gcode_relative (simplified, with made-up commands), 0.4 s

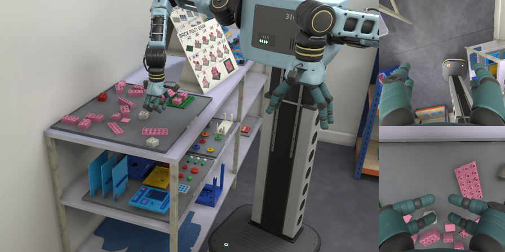R 267 -396 61, 0 1 -100, 97 25 0, 19, tips 19 -17 109, 19 17 109, -19 18 109, -19 -17 109. L 505 236 329, 0 0 -100, 0 -100 0, 112, tips 19 66 131, 19 -66 131, -19 -66 131, -19 66 131. Base. Camera 1358 523 728, -73 -51 -45, -58 81 2

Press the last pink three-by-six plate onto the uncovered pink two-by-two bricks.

T1 G91 G1 X32.6 Y19.1 Z-20.9 A-0.5 B0.1 C14.0 S18.8
T2 G91 G1 X0.3 Y0.0 Z-0.1
